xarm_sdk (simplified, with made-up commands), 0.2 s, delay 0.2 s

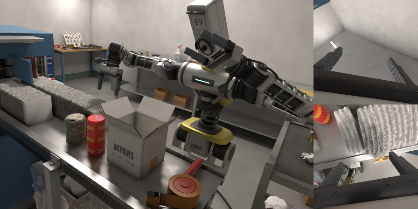R 364 -380 192, 24 2 -97, 8 -100 0, 110. L 449 129 488, 60 -72 36, 52 69 51, 110. Base. Camera 1035 467 541, -74 -58 -36, -64 76 10
right.set_servo_cartesian([364.5, -380.1, 191.9, 180.0, -13.9, 4.4])
right.set_gripper_position(850)
left.set_servo_cartesian([449.0, 129.2, 488.1, 54.4, 51.4, 10.5])
left.set_gripper_position(850)
base.move(0.0, 0.0, 0.0)

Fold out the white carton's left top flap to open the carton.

right.set_servo_cartesian([364.3, -380.1, 191.9, 180.0, -13.9, 4.4])
left.set_servo_cartesian([463.2, 127.7, 455.8, 39.9, 75.2, -1.8])
